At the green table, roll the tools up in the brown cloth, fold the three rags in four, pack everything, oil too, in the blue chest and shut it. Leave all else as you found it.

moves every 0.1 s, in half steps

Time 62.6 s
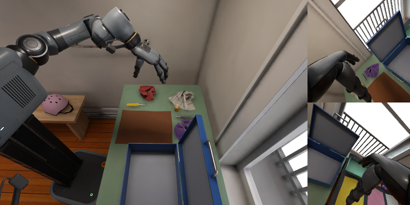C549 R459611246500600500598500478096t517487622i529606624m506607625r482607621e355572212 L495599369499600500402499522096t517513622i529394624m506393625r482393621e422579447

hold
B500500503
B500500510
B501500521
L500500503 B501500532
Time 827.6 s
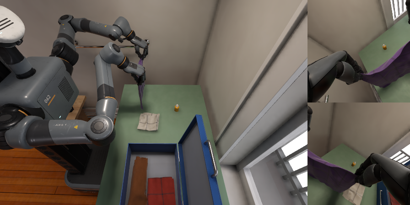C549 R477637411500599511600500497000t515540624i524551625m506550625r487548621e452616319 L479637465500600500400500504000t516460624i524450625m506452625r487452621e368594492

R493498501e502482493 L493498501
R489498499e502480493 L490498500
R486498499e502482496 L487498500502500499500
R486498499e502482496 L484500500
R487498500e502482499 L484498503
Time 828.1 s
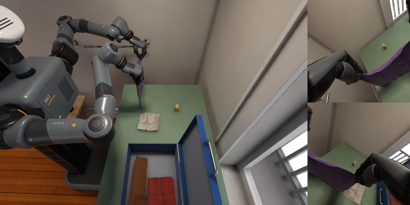C549 R474637411500599511600500497000t515540624i524551625m506550625r487548621e453611317 L476637465500600501400500503000t516460624i524450625m506452625r487452621e365595492

R487498500e502480499 L486498502
R487496500497500500500e501480502 L487498500
R489498499e498488501 L489500499
R492498499 L492500499e492508499
R496502498 L497502500e497506500
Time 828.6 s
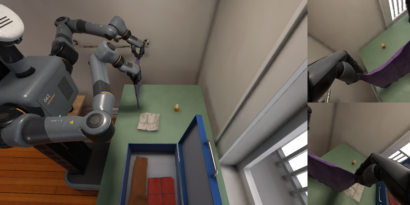C549 R471636411501599510600500497000t515540624i524551625m506550625r487548621e453608317 L473636466500600500400500503000t516460624i524450625m506452625r487452621e362597491

R502508499e500500497 L502506499
R507506499 L507506499
R507512499 L508510501
R510516500 L511516501
R514518498 L514518498
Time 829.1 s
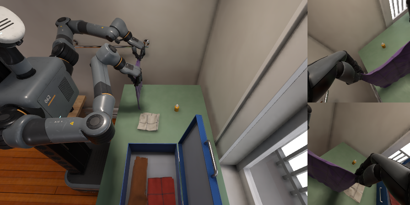C549 R473639410500600510600500497000t515540624i524551625m506550625r487548621e453609317 L475639466500600500400500503000t516460624i524450625m506452625r487452621e363597491

R522520498 L522520498
R527522498 L526522500
R530524499 L530522499
R530524499502500499500 L532524497
R532522497 L531522500500500497500
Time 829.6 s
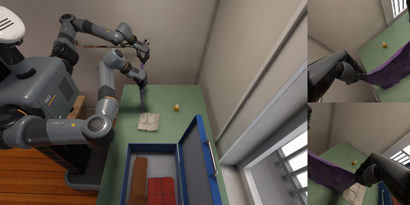C549 R480645410500599510600500497000t515540624i524551625m506550625r487548621e453611316 L482645465500600500400500504000t516460624i524450625m506452625r487452621e371593493

R532522497 L530520499
R531522500500500497500 L531520500500500497500
R531522500 L533520499499500496500
R533520499499500496500 L533520499499500496500
R533520499501500494500 L531520500501500494500
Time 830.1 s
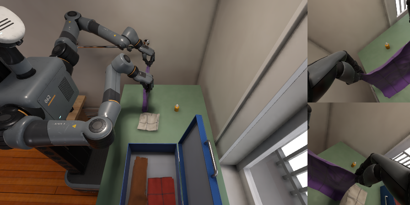C549 R489651410502599510600498497000t515540624i524551625m506550625r487548621e453613315 L491651465502600500400502504000t516460624i524450625m506452625r487452621e379589493

R533520499501500494500 L533520499501500494500
R532520497501500494500 L533518499499500493500
R533518496499500493500 L534518497499500493500
R534516497501500492500 L534518497499500493500
R536516499501500492500 L534516497499500493500
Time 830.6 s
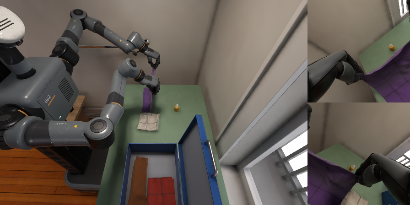C549 R498656410508599510600492497000t515540624i524551625m506550625r487548621e452615316 L500656465508600500400508504000t516460624i524450625m506452625r487452621e388587493

R536516499501500492500 L536514499501500492500
R537516498501500492500 L538512499500500490500
R537516498500500490500 L538514499500498490500
R536516496500500490500 L536514499501498489500
R532516497500500490500 L531516500500500487500
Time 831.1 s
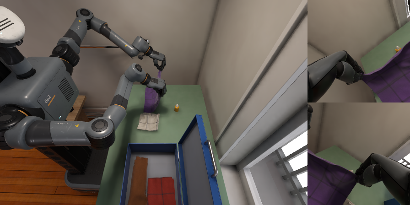C549 R508660409516598510599484497000t515540624i524550625m506550625r487548621e452617317 L510660465516599500401516503000t516460624i524450625m506452625r487452621e397587492

R526520500500500487500 L527518498500500487500
R523524502501500486500 L523522502500500487500
R518530500501500486500 L520528502498500486500
R514534498500500484500 L516534500499500483500
R507536499498500486500 L509536498500500484500
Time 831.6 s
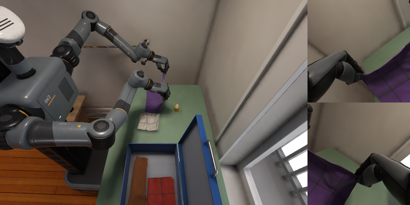C549 R514667409528596510596473497000t515540624i524550625m506550625r487548621e451622318 L517667465528596500404528503000t516460624i524450625m506452625r487452621e402590492

R500534500498500488500 L500534500498502488500
R493530501501500492500 L494526499498502491500
R490524500501500492500e497508500 L489522499499500493500
R489518499 L489518499501500494500
R489514499500500497500 L489514499499500496500
